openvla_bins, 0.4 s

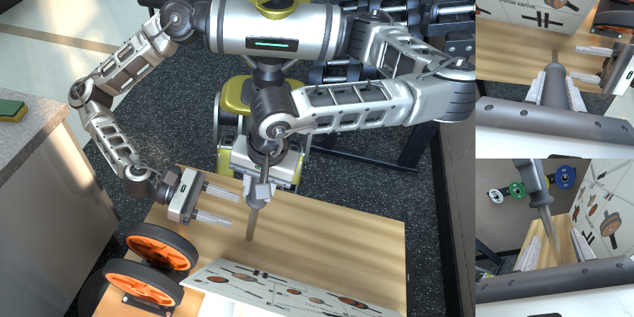R -17 110 691, 95 31 -1, -25 75 -61, 52. L 40 64 627, -6 61 79, -94 -31 17, 32. Base. Camera 763, 1 -63 -78

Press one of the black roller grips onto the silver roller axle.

124 127 107 144 85 165 121 143 133 133 143 86 158 51 128 128 128
